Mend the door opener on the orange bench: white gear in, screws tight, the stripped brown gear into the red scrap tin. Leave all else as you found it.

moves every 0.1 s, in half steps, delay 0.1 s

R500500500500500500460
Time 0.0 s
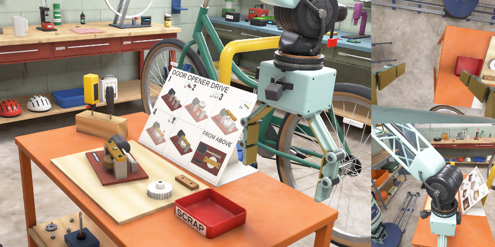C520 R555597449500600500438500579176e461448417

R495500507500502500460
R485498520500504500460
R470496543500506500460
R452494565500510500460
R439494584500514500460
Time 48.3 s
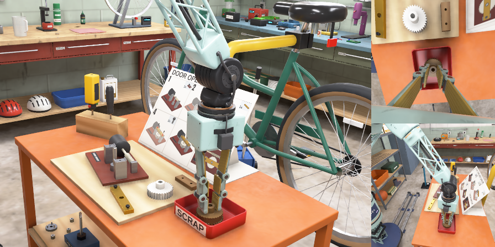C520 R522638496500600500590500543026e459463453

hold
hold
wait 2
R500486500
R498470501
R494446505
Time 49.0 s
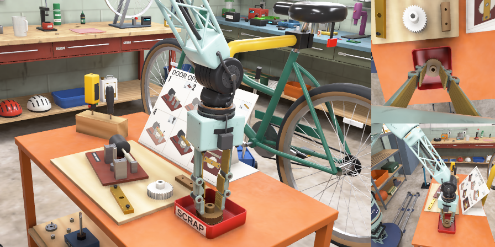C520 R523637496500600500590500543045e459463452

R486436511
R468446527
R446468542
R428492557
R417500563
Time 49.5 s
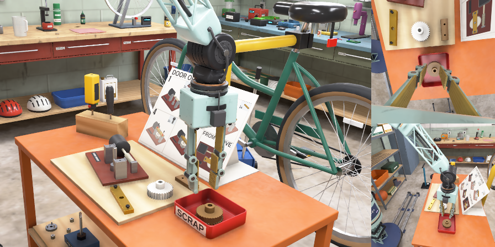C520 R516624501501600500591499543045e450454452

R414504565
R417504563
R429500556
R443500547
R459502531
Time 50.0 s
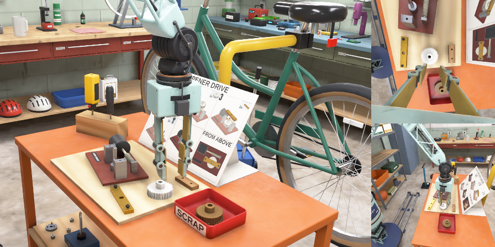C520 R496625517501600499590499543045e438452463

R474502519
R491500508
hold
R500500500
hold
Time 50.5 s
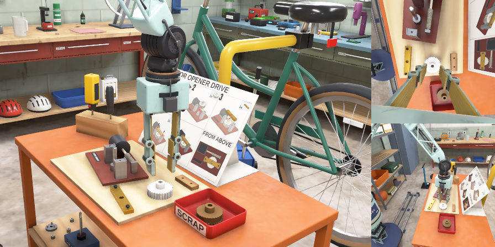C520 R490625521501600499591500543045e435452465

hold
hold
R499512498
R496524498
R496542498
R497548500
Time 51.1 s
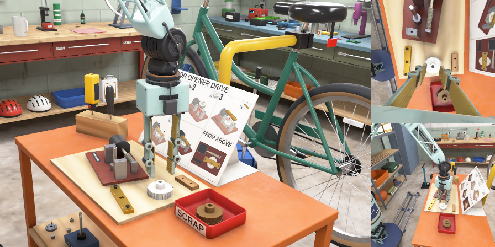C520 R489627521500600500590500543045e436453466

R500542500
R500526500
R500510500
hold
hold
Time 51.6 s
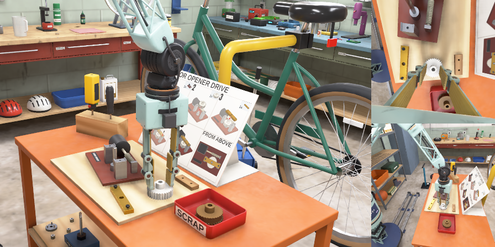C520 R489636521500600500590500543045e439458469

R500498500500500500460
R500500500500500500460
R500500500500500500460
R500500500500500500460
R500500500500500500470
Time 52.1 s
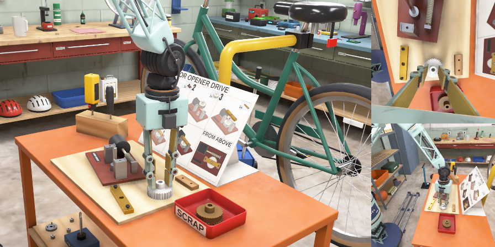C520 R489636521500600500590500543030e439458469

hold
hold
hold
R500484500
R500464500
R500430500
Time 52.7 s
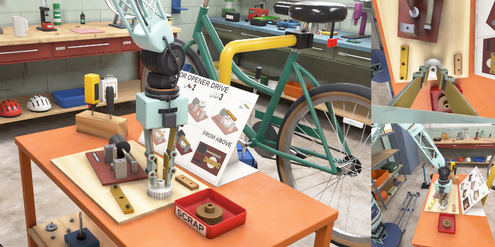C520 R489634521500600500590500543025e439457469

R498408504
R486396511
R469402525
R444430546
R423462561
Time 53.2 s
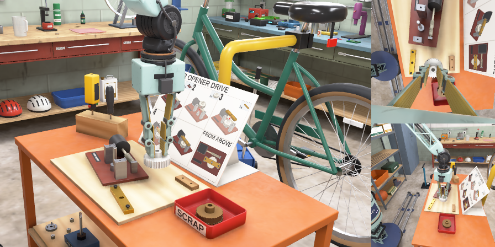C520 R485611524501600500591499543025e429445462

R413488571
R410498574
R412500572
R417502569503502503500
R428504557
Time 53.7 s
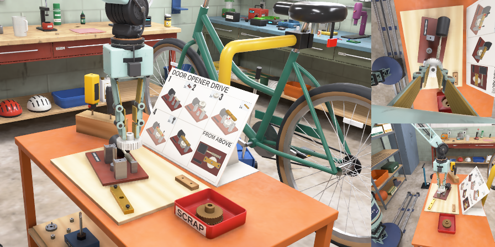C520 R463608542501600498591499542025e415443470

R445508543
R468516527
R486520511
R497514503
hold
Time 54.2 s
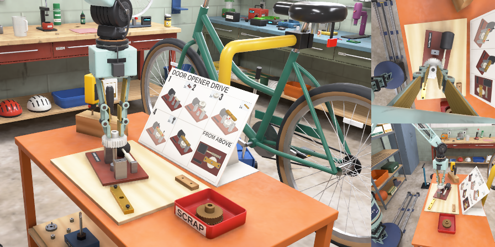C520 R453611550500600499591500542025e410446476

hold
hold
hold
R500508500
R503516500
R503522500
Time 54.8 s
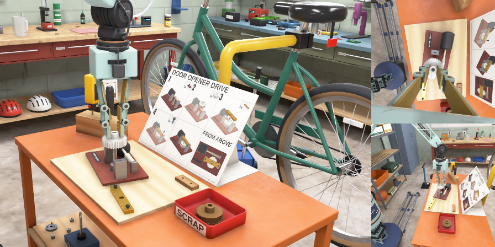C520 R453612550500600500591500542025e410446476

R500518500
R500516500
R500512500
R500508500
hold
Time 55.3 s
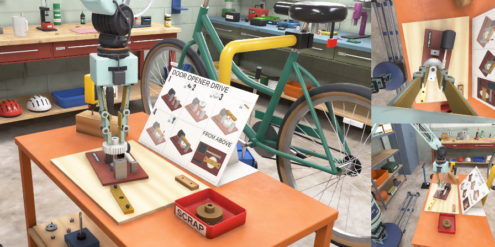C520 R453617550500600500591500542025e412448479

hold
R500508500
R500520500
R500534500
R500542500
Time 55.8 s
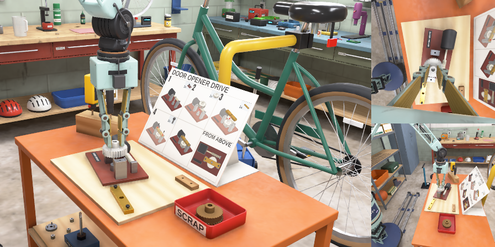C520 R453620550500600500591500542025e412449480

R500540500
R500532500
R500520500
R500514500
R500508500
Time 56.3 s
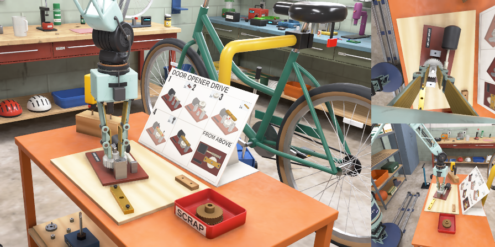C520 R453628550500600500591500542025e414454484

hold
hold
R500502500500500500521
hold
hold
hold
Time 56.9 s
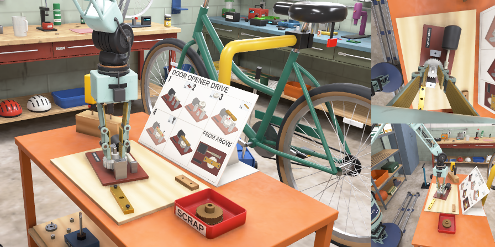C520 R453629550500600500591500542037e415454484

hold
R500500500
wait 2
R500484500
R500466500
R501446494
R504440486
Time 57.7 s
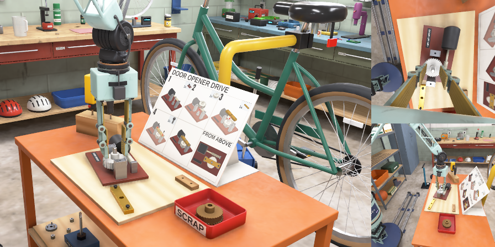C520 R453626550500600500591500542046e414453483

R511452460
R518476434
R523496408
R526498396
R526498390
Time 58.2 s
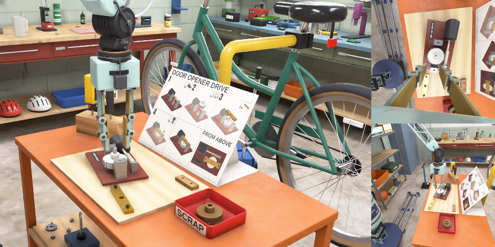C520 R456616538500600500591500542046e414444471

R528504392497498500500
R527524400497498500500
R523544414
R514562447
R507568476
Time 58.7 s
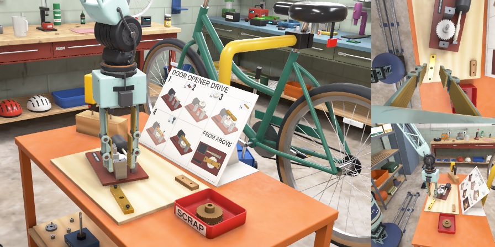C520 R463621512500600502591499542046e420439459

R501558494
R500536500
R499514498
hold
hold
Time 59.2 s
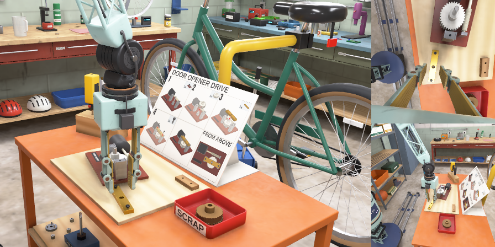C520 R463632509500600500591500543046e426445464

hold
hold
R501510502
R500522503
R500536503
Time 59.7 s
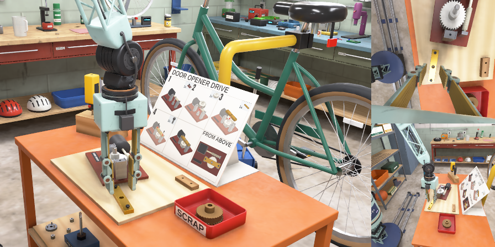C520 R464634509500600500591500543046e426445465

R500540500
R500534500
R500522500
R499510498
hold
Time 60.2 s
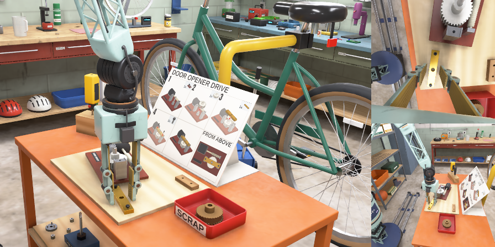C520 R464641509500600500591500542046e430451469

hold
R500500500500500500460
R500500500500500500460
R500500500500500500460
R500500500500500500460
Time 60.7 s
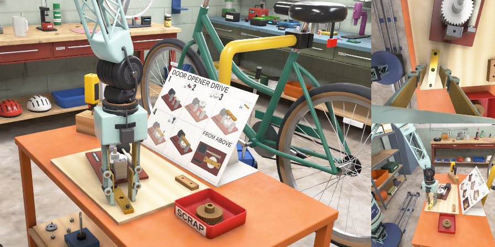C520 R464642509500600500591500543040e430451469

R500500500500500500467
hold
hold
hold
R500484500
R500464500
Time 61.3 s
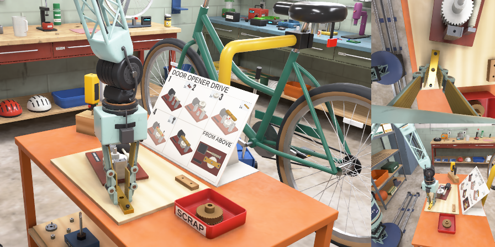C520 R464642509500600500591500542026e430451469

R500430500
R500406503
R496394508
R494402521
R488434549
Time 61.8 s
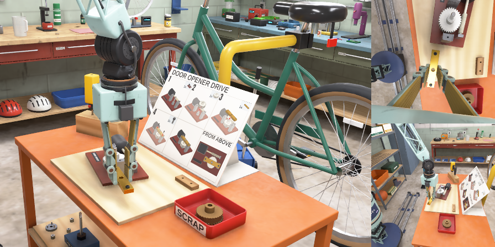C520 R463624509501600501591499542026e422440460

R481464578
R474490601
R472498611
R472498611
R473500605
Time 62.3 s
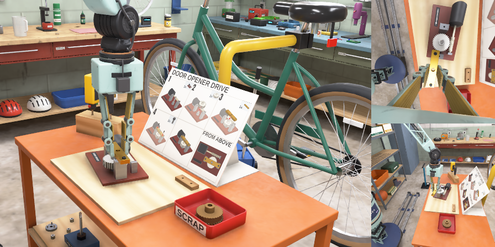C520 R458615529500600498591501542026e414441467

R477500589
R480504571
R489510543
R495516519
R501514504
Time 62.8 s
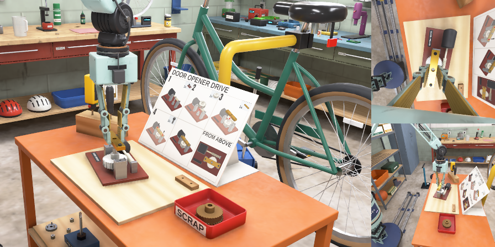C520 R453616550500600498591500542026e411448478

R502504499503502500500
hold
hold
hold
R501506502
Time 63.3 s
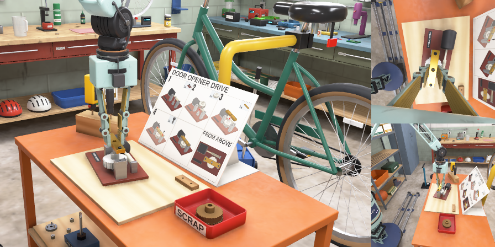C520 R453618550500600500591500542026e412449479

R500514503
R500518503500498500500
R500516500
R500516500
R500518500
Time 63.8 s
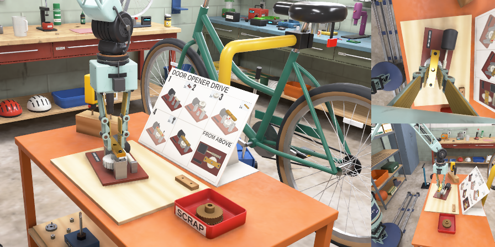C520 R453622551500600500590500543026e413450481

R500514500
R500510500
hold
hold
R500500500501502502500
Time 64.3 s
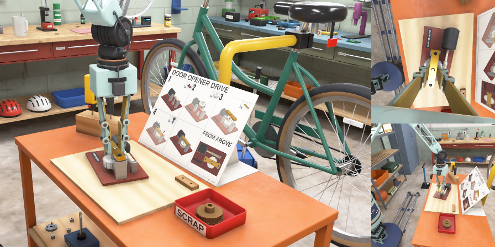C520 R453624551500600500591500542026e413452482

R500498500
R500502500
R500506500
hold
R500502500499500498500
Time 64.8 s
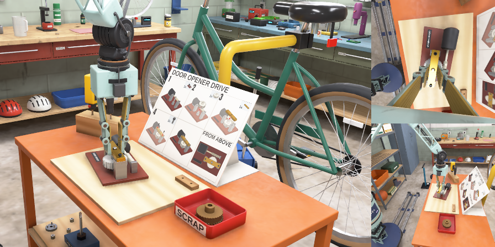C520 R453625551499600501591500542026e414452482

hold
hold
R500504500500500500520
hold
hold
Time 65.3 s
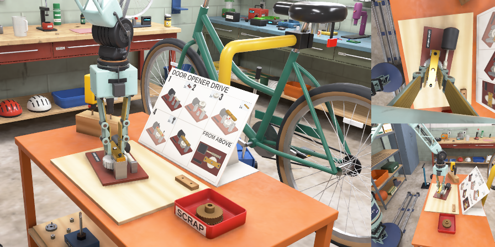C520 R453625551500600500591500542026e414452482

hold
hold
hold
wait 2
R500486500500498500500
R498468501500494500500
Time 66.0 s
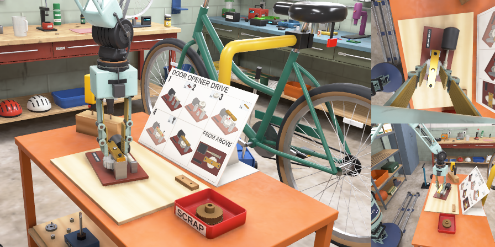C520 R453625551500600500591500542046e414452482

R495440512500488500500
R489424527500484500530
R481424552497482500500
R472432573497482500500
R464446589498480501500
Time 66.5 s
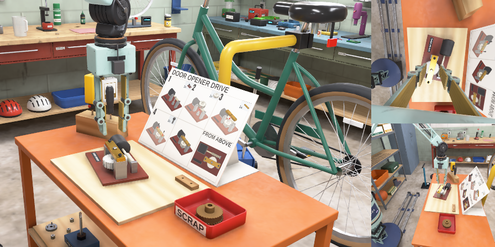C520 R450608558500600500585499552052e409447479

R463450590500480500500
R463450590500482500500
R462452593501482502500
R464452594501482502500
R464456594501480502500
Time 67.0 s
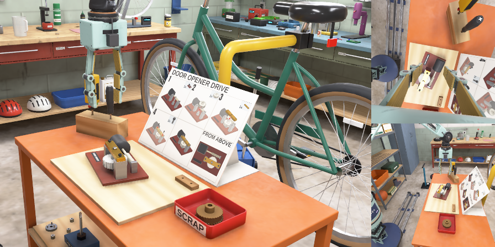C520 R441595581500600499575500566076e401451487

R462460596503480500500
R461464597503480500500
R460470600503482500500
R460478603503482500500
R459484604503482500500
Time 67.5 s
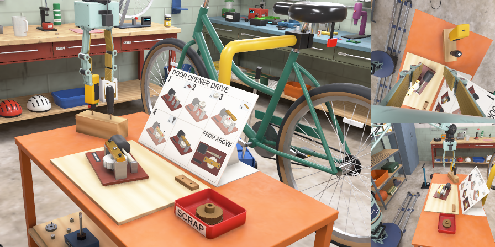C520 R431585606500600499563501578076e396461499

R459490604503480500500
R459496604503480500500
R462500601503482500500
R466500590503484500500
R471504575503488500500
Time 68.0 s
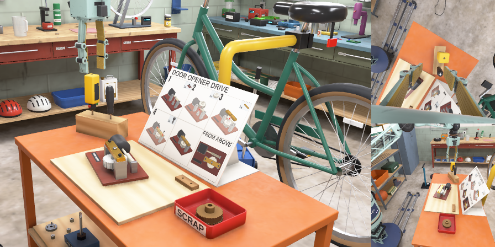C520 R421581631500600499549501587076e392483517

R479504553503490500500
R487504534
R496504517
hold
hold
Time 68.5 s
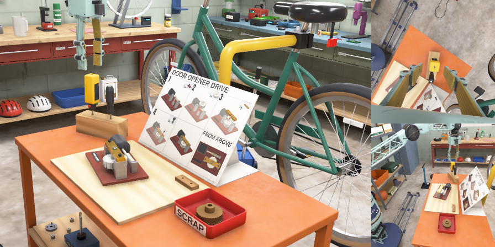C520 R417581641500600499544500590076e390501527

hold
hold
R503514503500498500500
R504532507
R505566509500498500500
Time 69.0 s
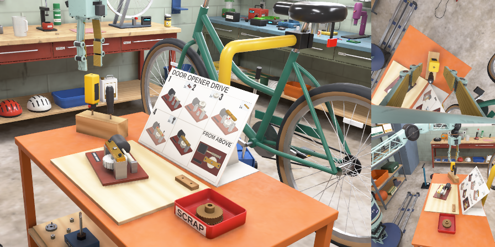C520 R418583641500600500544500590076e390501527

R502588506
R501604502
R500610500
R500604500
R500590500
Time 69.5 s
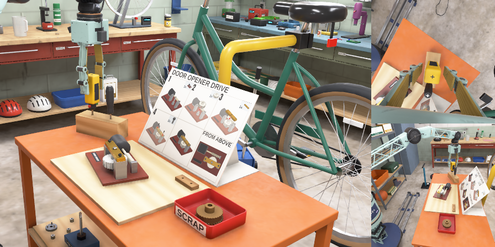C520 R418608642500600499543501590076e391507529

R499566498
R498544494
R494522489
R491506479
R489498478
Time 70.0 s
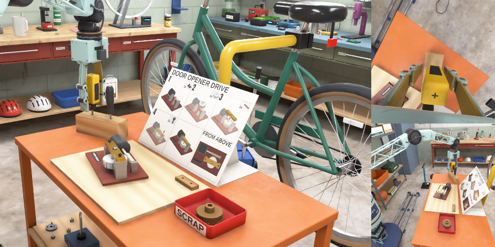C520 R417621641500600499543501590076e391509530

R492496481
R494500489
R496500493
hold
hold
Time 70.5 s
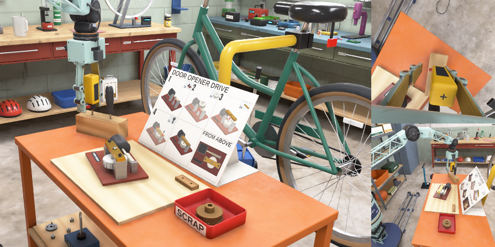C520 R416620637500600500543500590076e390502527

hold
hold
hold
R502494506
R506488511
R510480515
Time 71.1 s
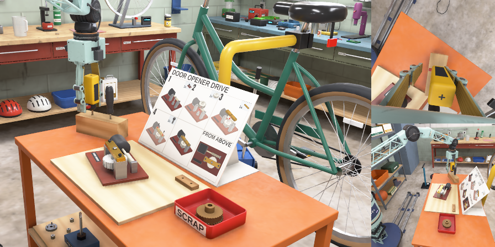C520 R416620638500600500543500590076e390502527

R510478518
R508480516
R506488511
R504496505
hold
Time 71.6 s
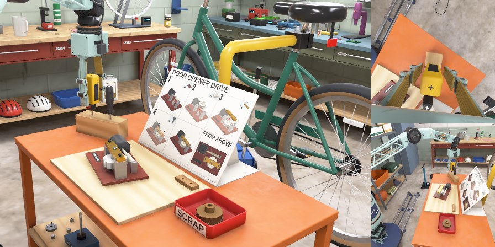C520 R418615641500600500543500590076e391507529

hold
R500500500500500500460
R500498500500500500460
R500500500500500500460
R500500500500500500460
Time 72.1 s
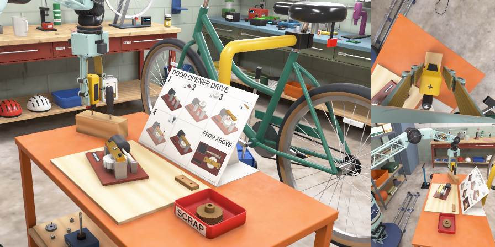C520 R418615641500600500543500590061e391507529

R500500500500500500460
R500500500500500500460
R500500500500500500490
R500500500500500500490
R500500500500500500490
hold
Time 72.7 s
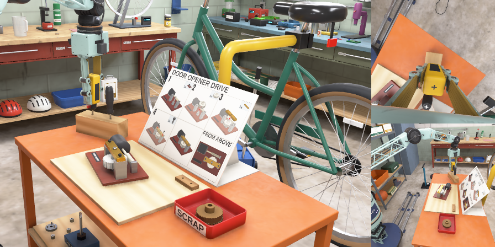C520 R418615641500600500543500590041e391507529

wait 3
R500484500
R500466500
R500430500
R500406500
R502390499
